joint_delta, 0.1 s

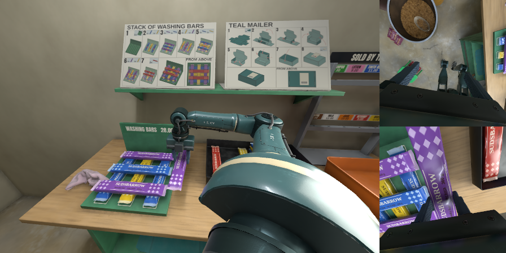R joints 63 85 -60 113 -91 94 89, 367 -418 122, 0 0 -100, -88 -47 0, 47. L joints 144 42 -119 94 -52 98 -136, 423 228 361, 0 0 -100, 0 -100 0, 110. Torso joints 348. Base. Head -55 26. Camera 82 -76 507, 52 -74 -44, -82 -57 0

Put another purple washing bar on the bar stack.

R521386510439464544533490 L500501500500500500500500
